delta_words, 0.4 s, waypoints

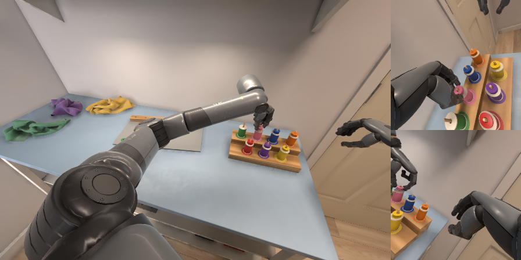R 525 368 396, -18 87 47, 7 -46 88, 23, tips 17 27 123, 25 66 125, 6 66 125, -14 67 121. L 282 413 524, 2 100 0, -85 1 -52, 19, tips 17 -28 124, 25 -65 125, 6 -61 125, -13 -41 62. Base. Head 41 40. Camera 548, 0 64 77, 100 0 0

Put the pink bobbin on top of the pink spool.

R right 0 tipaway 0 close 1t500501500i500501500m500501500r499500500 L right 1 down 6 close 1i500500500r500500500 B500500500 E500500
